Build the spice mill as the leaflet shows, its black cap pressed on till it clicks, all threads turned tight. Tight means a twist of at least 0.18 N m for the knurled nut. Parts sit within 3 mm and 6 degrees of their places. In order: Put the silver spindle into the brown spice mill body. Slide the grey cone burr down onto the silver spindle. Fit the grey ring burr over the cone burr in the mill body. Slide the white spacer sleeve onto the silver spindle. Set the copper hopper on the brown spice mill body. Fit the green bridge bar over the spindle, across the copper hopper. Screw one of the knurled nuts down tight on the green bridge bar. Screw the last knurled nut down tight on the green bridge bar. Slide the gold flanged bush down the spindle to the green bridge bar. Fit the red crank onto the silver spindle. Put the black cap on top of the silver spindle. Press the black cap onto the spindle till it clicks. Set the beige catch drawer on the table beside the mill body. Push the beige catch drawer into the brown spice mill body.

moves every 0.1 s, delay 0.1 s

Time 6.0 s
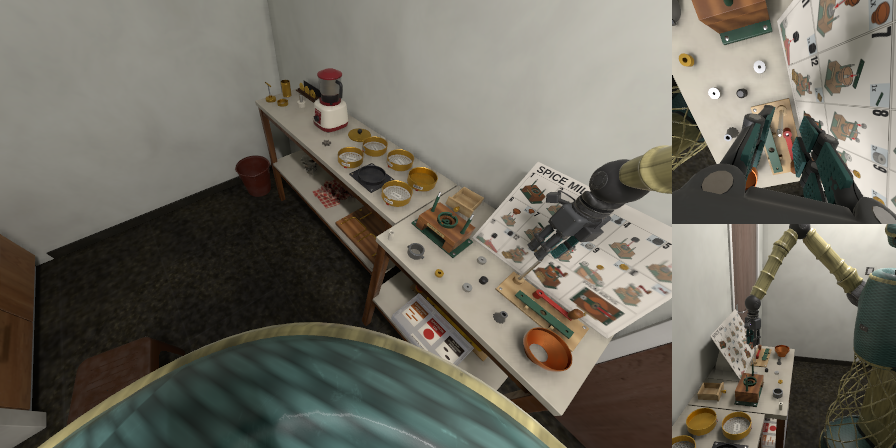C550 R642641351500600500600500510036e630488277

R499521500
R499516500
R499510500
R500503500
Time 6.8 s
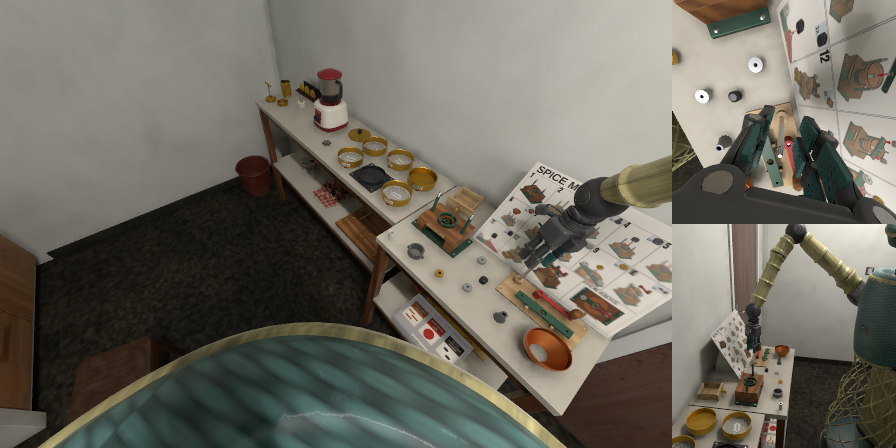C550 R642651351500600500600500509036e631493283

hold
hold
hold
R500500500
hold
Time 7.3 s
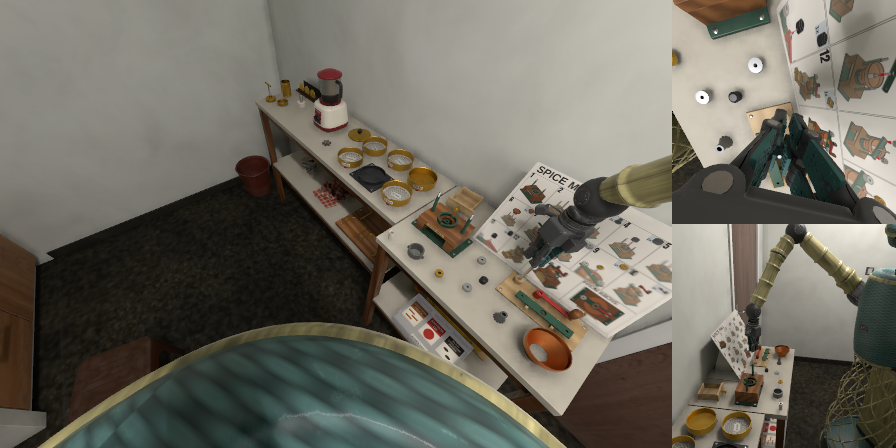C550 R642651351500600500600500509007e630493283

hold
R500495500
R499488500
R498477501
R497467503
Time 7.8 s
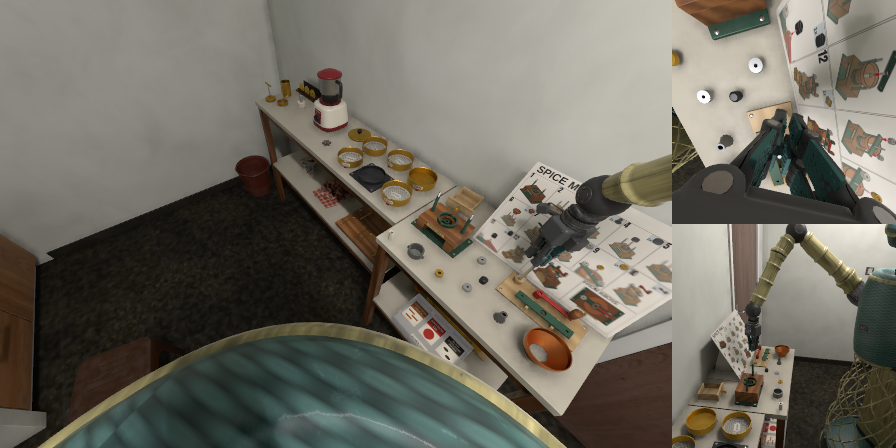C550 R642649350500600500600500509007e630492282

R490461510
R482459519
R474464530e483488501
R467470537e482493510
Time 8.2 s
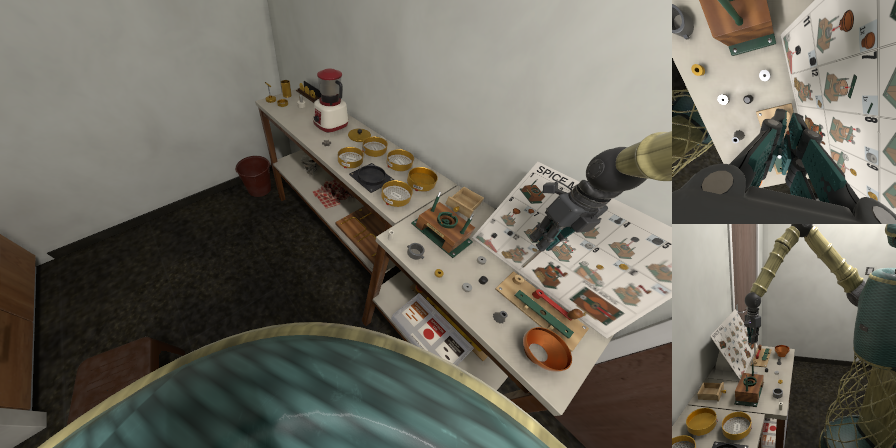C549 R637633355500600500600500509007e625483277

R464474539e477495516
R464475539e476496517
R464474539e477498517
R464474540e477498518
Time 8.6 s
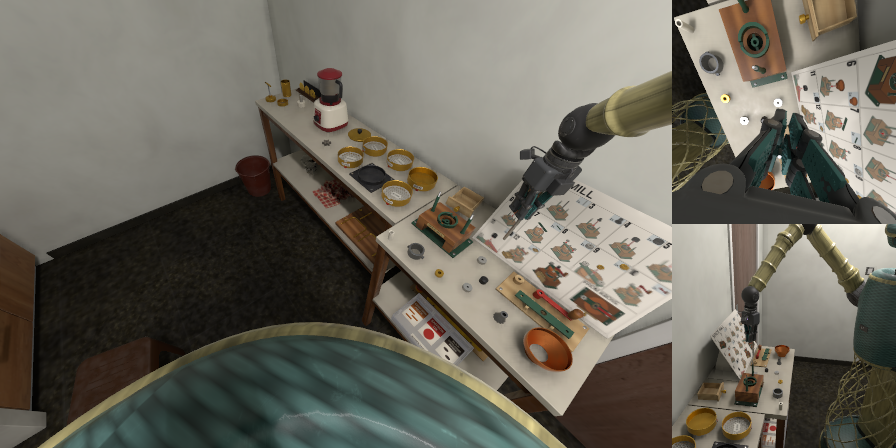C550 R623620371500600499600500509007e615481283

R464475540e476500518
R465477539500499501500e477502518
R467483535e479505519
R472493530e482507519
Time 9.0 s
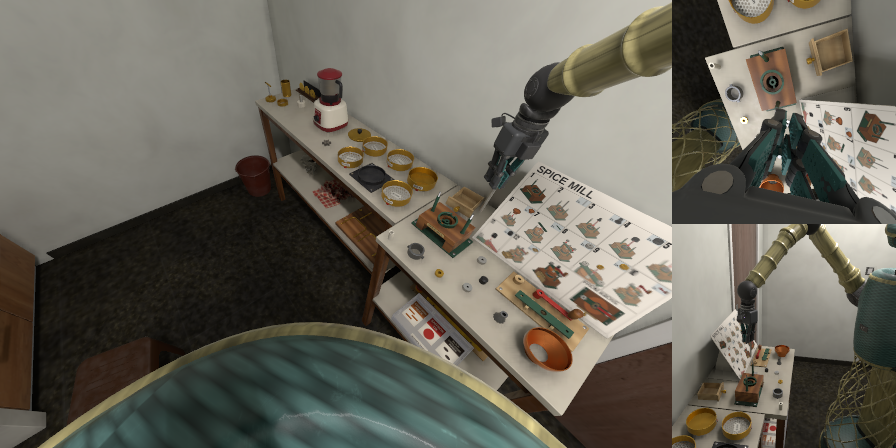C550 R607609389500600499600500509007e604481291

R479508523501500500500e487511519
R486522516e493515519
R493537508e498519520
R498546503e501521520
